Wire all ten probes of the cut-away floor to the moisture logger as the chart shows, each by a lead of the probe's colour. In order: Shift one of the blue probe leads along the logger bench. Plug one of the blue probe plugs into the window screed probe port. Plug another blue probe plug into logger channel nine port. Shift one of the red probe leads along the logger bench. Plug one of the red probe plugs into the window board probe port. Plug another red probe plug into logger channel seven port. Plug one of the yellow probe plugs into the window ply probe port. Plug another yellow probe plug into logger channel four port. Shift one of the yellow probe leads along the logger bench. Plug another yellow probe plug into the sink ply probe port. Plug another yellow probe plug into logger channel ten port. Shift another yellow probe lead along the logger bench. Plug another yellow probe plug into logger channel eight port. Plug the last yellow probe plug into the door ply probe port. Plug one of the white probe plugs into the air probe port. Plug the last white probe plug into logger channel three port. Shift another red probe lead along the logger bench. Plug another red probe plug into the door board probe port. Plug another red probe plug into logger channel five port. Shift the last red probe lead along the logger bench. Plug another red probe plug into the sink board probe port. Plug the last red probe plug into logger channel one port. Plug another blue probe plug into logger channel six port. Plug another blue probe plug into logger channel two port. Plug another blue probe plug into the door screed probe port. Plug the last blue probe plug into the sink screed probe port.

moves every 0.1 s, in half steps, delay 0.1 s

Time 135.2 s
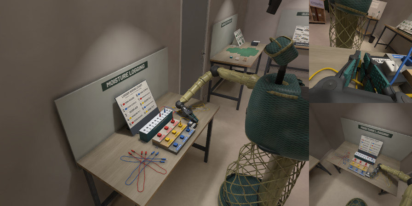C531 R584783629558537428422500438012e641692709

R499452498501500502500
R495424495512500511500e523434516
R494408490524502520500e531406518
R493398488533504526500e532384512
R492398484536504529500e531374501
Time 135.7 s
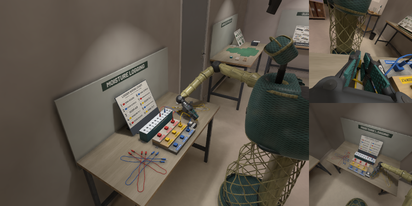C531 R582766628552552433421500439012e647672712

R487398485538504530500e529370491
R483400486539504528500e525376481
R471402483537506527500e516380469
R458408479537506527500e505382454
R442422476537508525500e486394439
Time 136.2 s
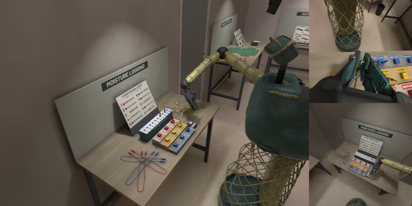C531 R577739624531584456418500442012e652638705

R426436474536508523500
R412452474534508523500
R403466474532510522500e450432408
R401478474530510520500e445448404
R399488474530510520500e440458399
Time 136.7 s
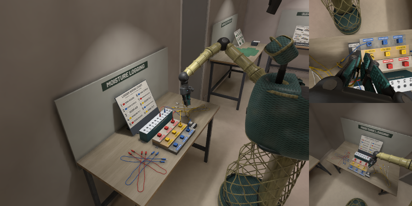C531 R554725618510598484414500449012e640617682

R397496475529512517500e437468396
R397500475527512515500e435480396
R399506475525512514500e435492396
R398510477523512514500e437504396
R398514477522512511500e436518398
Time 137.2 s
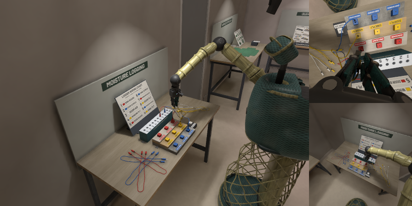C531 R526724612497600509409501459012e622613655

R398518477520512509500e434532400
R400526478520512509500e435544404
R402532480518514509500e436558408
R408542482517514508500e435572412
R414554483515514506500e440584417
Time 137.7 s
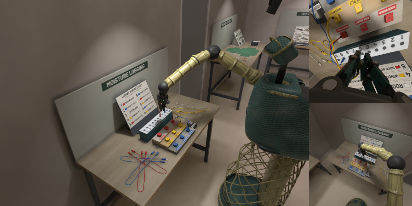C531 R499730607492596528404501471012e603627630

R430564485513514505500e448586428
R447566489511512505500e458582443
R466558494507510504500
R484546498506506501500
R494526501
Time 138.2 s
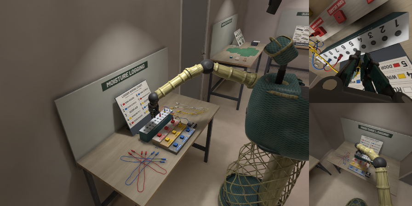C531 R483745604493592538402500482012e593647616

hold
R502502500
hold
hold
hold
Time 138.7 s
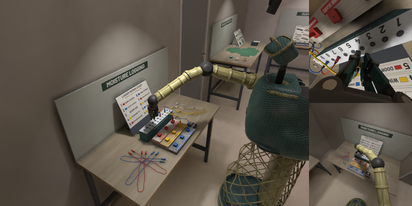C531 R483747604493592539402500483012e593648615

hold
R502500500
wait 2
R500500500
hold
R501504496
R503512488
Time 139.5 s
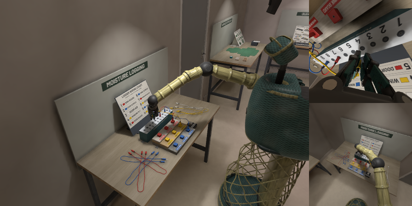C531 R483748604493592539402500483012e593648615

R504520483
R503522480
R502522484
R502522492498500501500
R500518498
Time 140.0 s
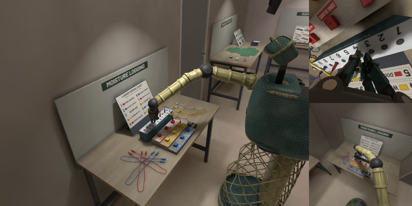C531 R484754600493592538402500483012e592651613

R500512500
R500508500
R500506498
R500504500
R502504500
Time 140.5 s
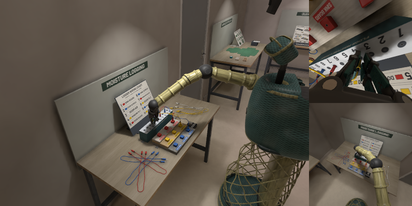C531 R484756600493592538402500483012e591652613

hold
hold
R500506500
R500512500
R500516500
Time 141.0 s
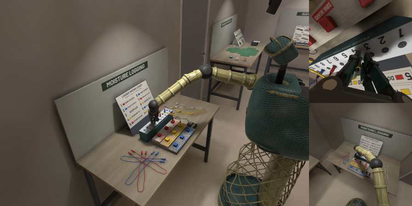C531 R484757600493592538402499483012e591652612

R500516500
R500516500
R500520500e494516507
R500524500e495518511
R500526500
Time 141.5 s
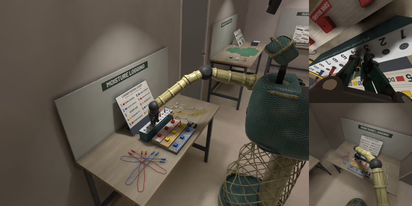C531 R484759600492592539402499483012e590654613

hold
hold
hold
R500508500
R502500500
R502498500
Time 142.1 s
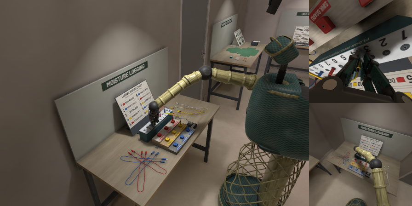C531 R484759600493592539402499483012e591654613

R500498500499502498515
hold
R500500500500500500500
R502500500
R502494499
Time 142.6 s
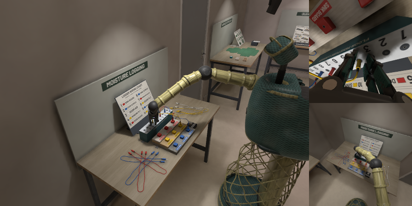C531 R484759600493592538401500483027e591654613

R503476495
R508452492
R520424495494502499500
R533406502488502497500e528426544
R551408521484502496500e539416569
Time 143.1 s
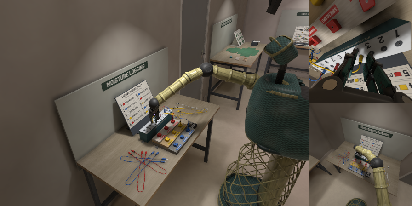C531 R487747599494593536401500484027e595641617

R565422536483504496525e550412584
R579444548483506496500e555420594
R588462552483506496500e560430599
R592474555483506496500e564440600
R593480558483506496500e567450599
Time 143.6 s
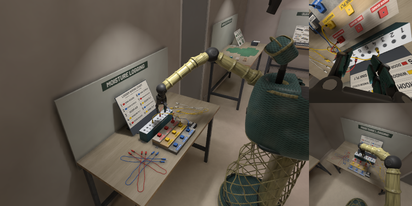C531 R507730609497598522401499487052e611620641

R595486558483506496500e569460597
R595490558484508496500e571466596
R596492560484508496500e574472594
R595494560486508497500e577476591
R595496558486510497500e580482587
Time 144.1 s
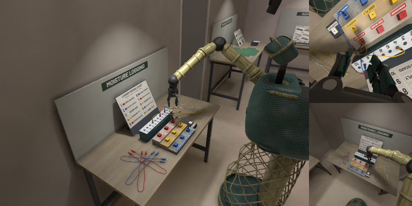C531 R533727625499600507400499494052e632610666

R597498559486510497500e583486584
R595502558486510497500e585492580
R595508560488510497500e586498578
R595514560490510498500e585502574
R593522558490512498500e584506570
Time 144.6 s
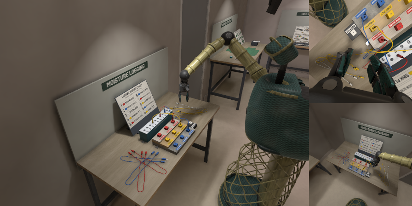C531 R559728640500600496400500503052e656607687

R590530555490512500500e583512565
R588538554490512500500e580518561
R584548553492514500500e571524556
R579558548492514498500e562528550
R572566544492514498500e551530543
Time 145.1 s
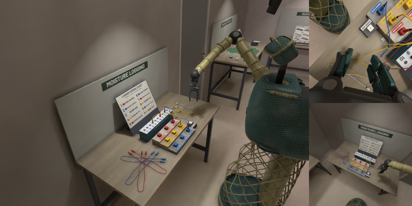C531 R584738655498599487401500515052e677612703

R566574541494514501500e542534539
R561582537496514501500e530536536
R554588534496514501500e516536529
R542586529496514501500e503534521
R534580521496514499500e492532517
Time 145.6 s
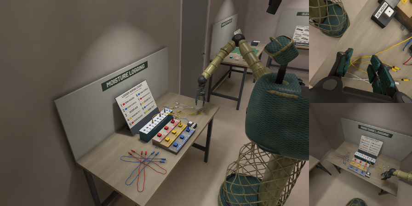C531 R601760665494598481404500528052e685622712

R523562514498510500500e487524509
R516544510500506500500e488516505
R507522504500504500500
hold
hold
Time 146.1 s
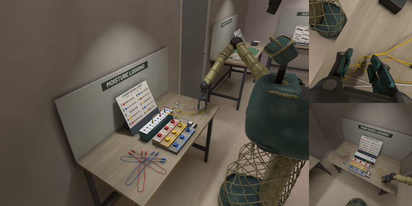C531 R606773668493598480406501535052e683627714

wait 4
R500498498
hold
hold
hold
R499506504500482500465
R496514509500464500500
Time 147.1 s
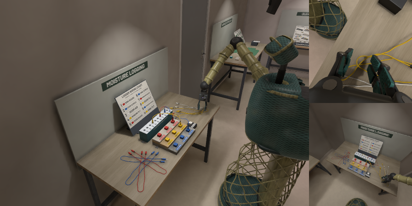C531 R606773668494598480406501533052e683628714

R495516511498452500500e511550530
R497512514496448499500e512550528
R498508516496446499500e505542520
R496508516498446500500e499536514
R495508513498446500500e493532511
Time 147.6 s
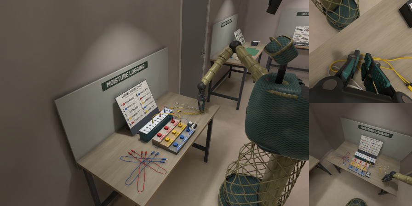C531 R605776672505597477401502486017e684640720

R494508515498446501500e490528508
R495508519498446500500e486522505
R495508519498446500500e483520502
R493508519498446500500e480518499
R494512517498448500500e478518499
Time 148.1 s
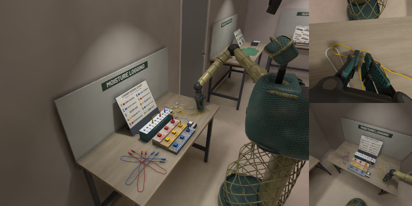C531 R604779677517596479421501439017e680646722

R492518515498458500500e478518499
R497526512500470500500
R499524506500484500500
R500520500
R499510498
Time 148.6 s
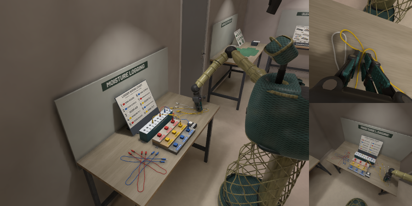C531 R603784680523596484442500418017e675651721

R500502498502502500483
hold
R500502498500500500500
hold
hold
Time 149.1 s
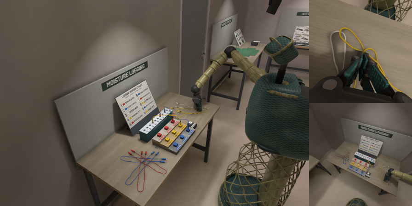C531 R603785680522596484442500419003e675650721

hold
R497480503
R494454507e522484503
R492426508e533470502
R494408507e537462499
R495398503e542458498
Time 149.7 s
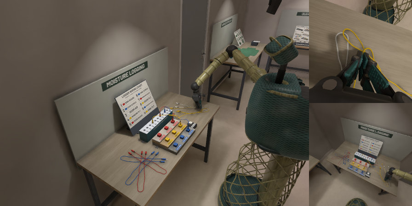C531 R601773682522596484442500419003e682644721

R498398501e540460497
R498400501500500500500e536460494
R498400501e537460492
R497400503e533464492
R495398503e531466491
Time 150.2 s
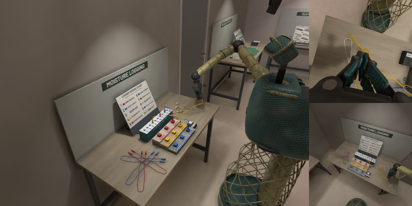C531 R601746683521597484442499419003e693634720

R495398503e527468490
R495400505502500500500e526466488
R492406508e521468489
R489410512e515470487
R488424514e509476488
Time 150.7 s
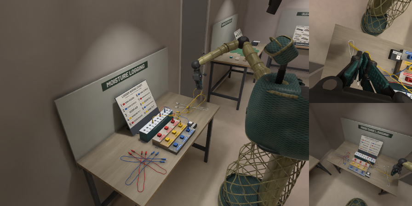C531 R599718685520597485442500419003e700625717

R486434515e504482491
R486444515500498500500
R483450519
R482454522502500500500
R480454522
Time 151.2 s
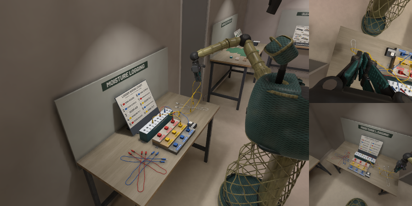C531 R595702690520597485442499418003e700620714

R480456524
R478458523502500500500e491494494
R480458524
R480458524501500502500
R481456520
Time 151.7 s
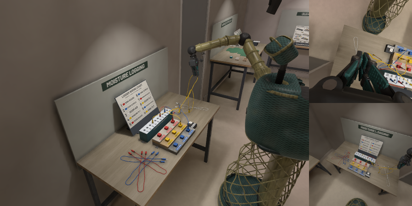C531 R589690697520597486442500419003e698617712

R486454517
R491450512
R494446507e498486491
R498440501502500500500e502486492
R500436498501500502500e505482489
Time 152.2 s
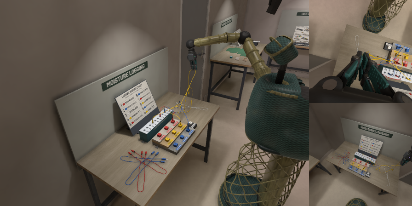C531 R586677701519597486442500419003e696613709

R500434498e506480485
R501440496502500500500e501480486
R500452498
R500466500
R500482500500500500500
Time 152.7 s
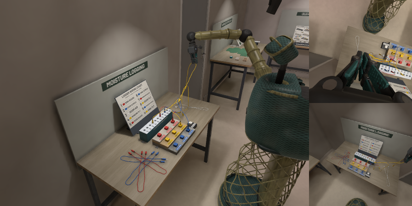C531 R586661701517598488442500419003e697609706

hold
hold
hold
hold
hold
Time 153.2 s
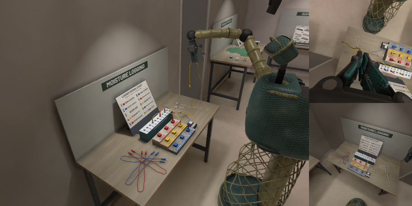C531 R586660701517598487442500419003e697608705

hold
hold
hold
hold
hold
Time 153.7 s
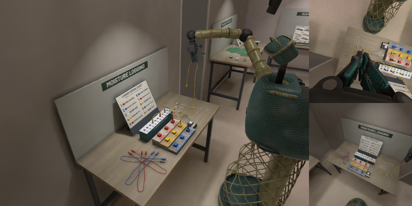C531 R586660701517598487442500419003e697608705

hold
hold
hold
hold
hold
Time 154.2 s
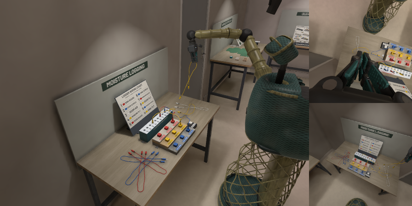C531 R586660701517598487442500419003e697608705

hold
hold
hold
hold
hold
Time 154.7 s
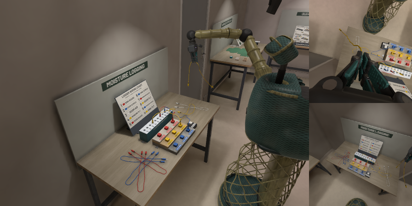C531 R586660701517598487442500419003e697608705

hold
hold
hold
hold
hold
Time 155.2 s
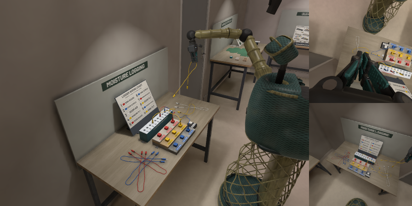C531 R586660701517598487442500419003e697608705

hold
hold
hold
hold
hold
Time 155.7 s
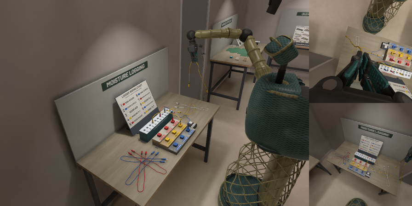C531 R586660701517598487442500419003e697608705

hold
hold
hold
hold
hold
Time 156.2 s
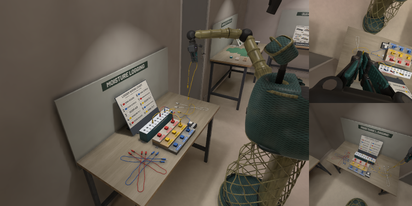C531 R586660701517598487442500419003e697608705

hold
hold
hold
hold
hold
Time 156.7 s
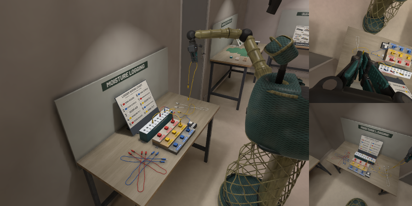C531 R586660701517598487442500419003e697608705

hold
hold
hold
hold
hold
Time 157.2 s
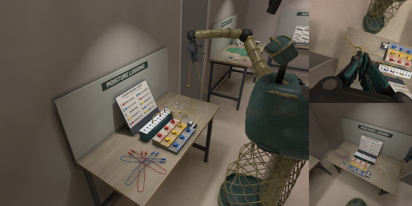C531 R586660701517598487442500419003e697608705

hold
hold
hold
hold
hold
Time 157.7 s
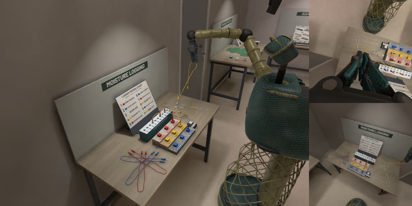C531 R586660701517598487442500419003e697608705

hold
hold
hold
hold
hold
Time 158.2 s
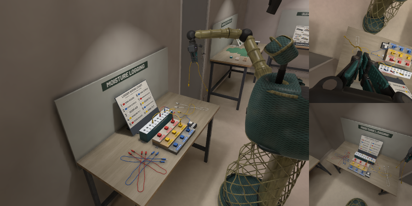C531 R586660701517598487442500419003e697608705

hold
hold
hold
hold
hold
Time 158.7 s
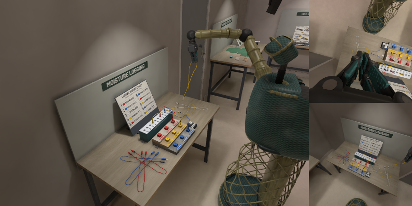C531 R586660701517598487442500419003e697608705

hold
hold
hold
hold
hold
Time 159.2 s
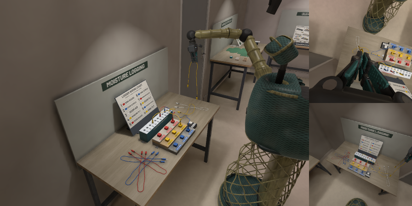C531 R586660701517598487442500419003e697608705

hold
hold
hold
hold
hold
